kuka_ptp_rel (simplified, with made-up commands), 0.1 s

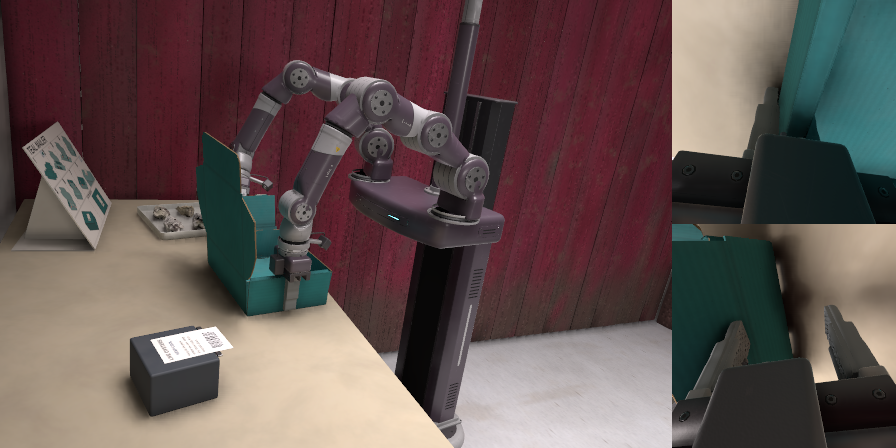R joints 22 32 33 89 66 46 -72, 485 -202 89, 28 60 -75, -1 -78 -63, 72. L joints -4 52 4 99 3 25 1, 481 154 20, 0 -2 -100, -1 -100 2, 13. Torso joints 676. Base. Camera 973 1091 551, -51 -80 -30, -86 50 11

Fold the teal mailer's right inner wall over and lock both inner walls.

R: PTP_REL {A1 -1.88, A2 -0.84, A3 0.63, A4 0.63, A5 2.04, A6 -0.24, A7 -0.09}
R: GRIP(72.7)
L: PTP_REL {A1 -0.22, A2 0.10, A3 -0.06, A4 -0.15, A5 -0.79, A6 0.21, A7 0.93}
L: GRIP(0.4)
